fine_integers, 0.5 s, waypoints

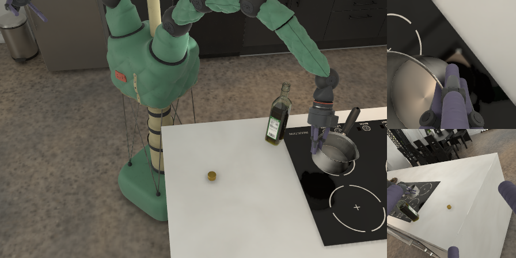R 468 -26 524, 16 97 -16, 99 -15 9, 102. L 100 853 136, 47 28 -84, 52 -86 1, 10. Camera 984 1026 1100, -53 -43 -73, -62 78 -1
46767,-2588,52422,-14112,-13163,-12978,10193,9999,85340,13608,-27730,-7798,-8299,1001

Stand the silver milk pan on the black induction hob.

46771,-2606,52419,-14106,-13159,-12994,10197,1143,85064,8730,-28172,-6598,-8354,41
